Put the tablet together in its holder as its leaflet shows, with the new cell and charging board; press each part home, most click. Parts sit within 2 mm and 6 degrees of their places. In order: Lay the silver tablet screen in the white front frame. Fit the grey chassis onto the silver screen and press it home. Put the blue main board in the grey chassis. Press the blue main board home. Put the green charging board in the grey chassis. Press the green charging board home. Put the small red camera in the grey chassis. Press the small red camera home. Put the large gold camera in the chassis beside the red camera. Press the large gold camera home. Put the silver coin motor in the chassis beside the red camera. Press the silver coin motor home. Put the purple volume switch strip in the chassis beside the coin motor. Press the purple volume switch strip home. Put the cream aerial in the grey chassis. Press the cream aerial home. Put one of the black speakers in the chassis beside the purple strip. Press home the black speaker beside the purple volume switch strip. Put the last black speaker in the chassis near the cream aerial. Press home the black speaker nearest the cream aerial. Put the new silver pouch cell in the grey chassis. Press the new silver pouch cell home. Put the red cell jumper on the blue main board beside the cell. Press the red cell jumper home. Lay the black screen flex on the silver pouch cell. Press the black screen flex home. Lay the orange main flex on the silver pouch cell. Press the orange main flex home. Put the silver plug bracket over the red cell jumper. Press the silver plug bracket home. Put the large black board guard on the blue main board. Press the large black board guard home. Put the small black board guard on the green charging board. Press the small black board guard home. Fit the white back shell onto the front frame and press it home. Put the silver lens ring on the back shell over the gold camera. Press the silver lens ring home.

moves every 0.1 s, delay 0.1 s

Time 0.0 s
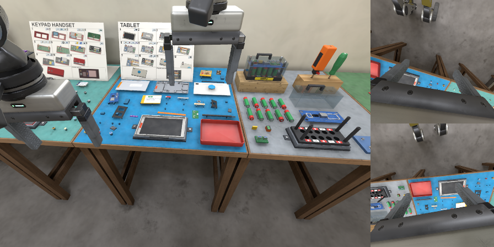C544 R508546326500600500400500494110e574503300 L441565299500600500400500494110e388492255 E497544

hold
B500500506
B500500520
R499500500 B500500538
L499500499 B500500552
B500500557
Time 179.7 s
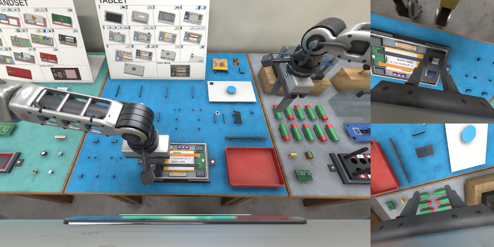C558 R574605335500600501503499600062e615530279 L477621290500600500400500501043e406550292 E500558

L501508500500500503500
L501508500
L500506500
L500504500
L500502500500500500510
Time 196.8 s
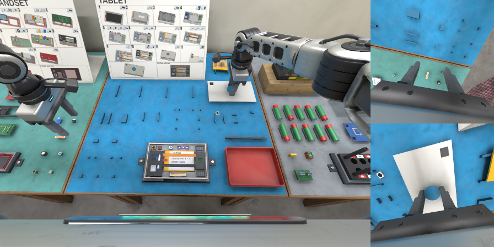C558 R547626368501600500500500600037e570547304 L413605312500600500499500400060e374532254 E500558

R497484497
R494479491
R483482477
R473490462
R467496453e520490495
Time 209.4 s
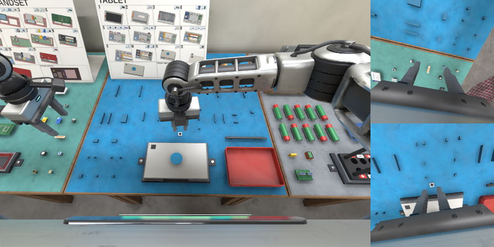C558 R496619318500600500599500511023e565548305 L406604312500600500499500400060e373531251 E500558

hold
hold
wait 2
R500509500
R499518500500499500500
R499521500
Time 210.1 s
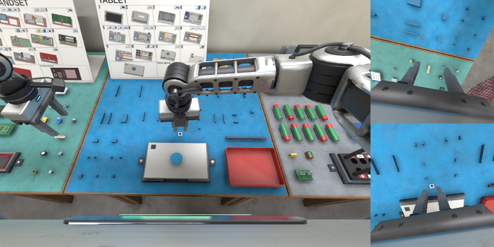C558 R495622318500600500599500510023e564550304 L406604312500600500499500400060e373531251 E500558

R500519500
R501514500
R500508500
R500504500
hold
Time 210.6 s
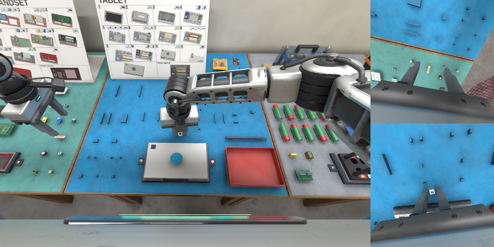C558 R495629318500600500599500511023e563553303 L406604312500600500499500400060e373531251 E500558

R500501500
R500501500500500500488
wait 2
R500500500500500500496
R500500500500500500496
R500500500500500500505
hold
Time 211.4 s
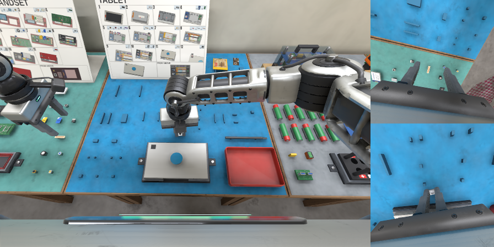C558 R495629318500600500599500511014e563554303 L406604312500600500499500400060e373531251 E500558

hold
R500497500
R500492500
R500485500
R498479498
R489474493500502500500
R479473485500503500500
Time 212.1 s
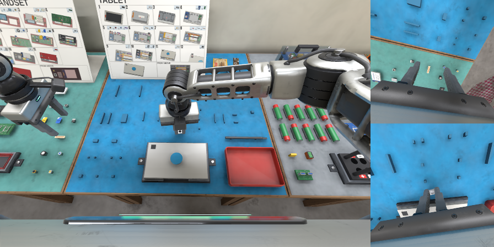C558 R495622317500600500599500510014e563550304 L406604312500600500499500400060e373531251 E500558

R468483477500504500500
R461494474500506500500
R464502476500506500500
R471506480500504500500
R483509488500502500500
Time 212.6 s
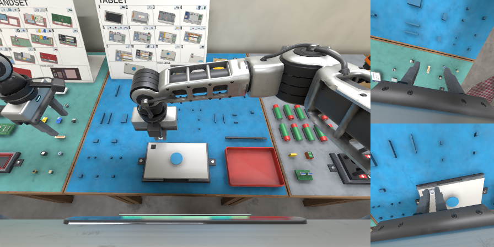C558 R478616305500600500600500501014e548551304 L406604312500600500499500400060e373531251 E500558

R492510495
R498507498
R499504499
hold
hold
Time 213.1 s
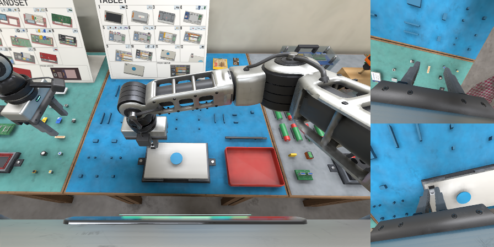C558 R474620303500600500600500500014e545553303 L406604312500600500499500400060e373531251 E500558

R500500500500501500500
hold
hold
R500503501
R500507501
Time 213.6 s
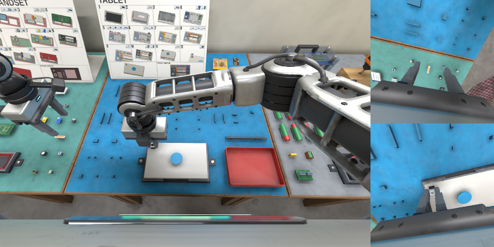C558 R474621303500600500600500499014e545553303 L406604312500600500499500400060e373531251 E500558

R500508501
R500506500
R500504500
R500502500500500500510
R500501500499500500505
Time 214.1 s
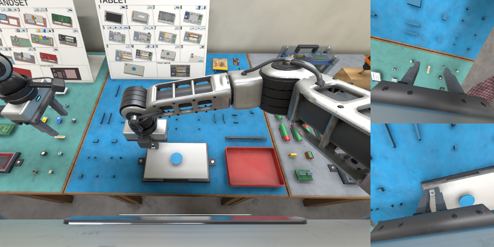C558 R474623303500600500600500499019e545554302 L406604312500600500499500400060e373531251 E500558

hold
hold
hold
R500497500
R500494500
hold
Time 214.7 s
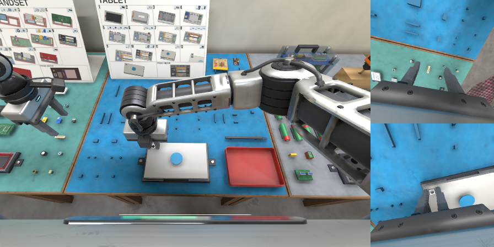C558 R474623303500600499600500499019e545554302 L406604312500600500499500400060e373531251 E500558

hold
hold
R500500500500500500481
hold
hold
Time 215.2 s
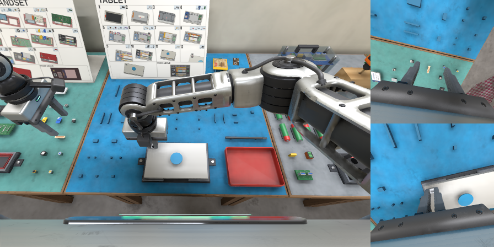C558 R474622303500600500600500499000e545554302 L406604312500600500499500400060e373531251 E500558

hold
R500501500
R500502500
R500504500
R500505500
R500506500
